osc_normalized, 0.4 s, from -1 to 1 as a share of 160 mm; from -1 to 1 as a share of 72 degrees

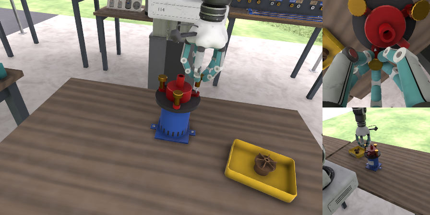R 522 136 213, 0 0 -100, -97 23 0, 20, tips 0 -19 147, 17 -5 146, 10 14 147, -11 15 147, -18 -6 146. Base. Camera 1047 107 475, -79 -11 -60, -19 98 7

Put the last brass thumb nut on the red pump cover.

[0.000, 0.010, -0.071, 0.000, 0.000, 0.000, 0.94, 0.000, 0.000, 0.000, 0.000, 0.000, 0.000, 0.000, 0.000, 0.000, 0.000, 0.000, 0.000, 0.000, 0.000, 0.000, 0.000, 0.000, 0.000]
